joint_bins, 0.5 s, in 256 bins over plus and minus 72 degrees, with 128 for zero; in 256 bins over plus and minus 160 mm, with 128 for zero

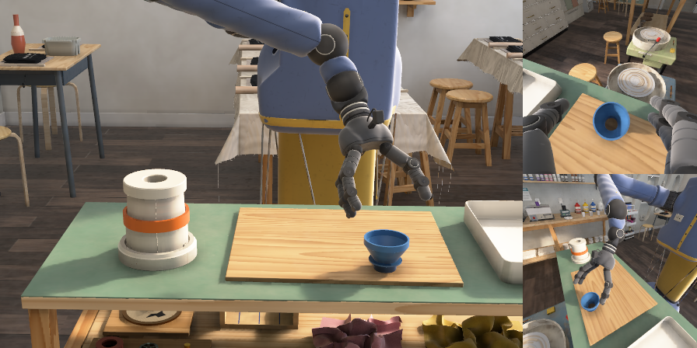R joints 107 18 -111 106 -44 -28 -123, 864 162 158, 62 37 -69, 46 -89 -6, 135, tips 0 -80 177, 15 78 179, -15 78 178. Torso joints 655. Camera 2259 97 664, -94 -12 -32, -13 99 1

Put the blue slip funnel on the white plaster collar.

126 127 127 127 129 125 128 212 128 132 128 128 124 128 128 124 128 128
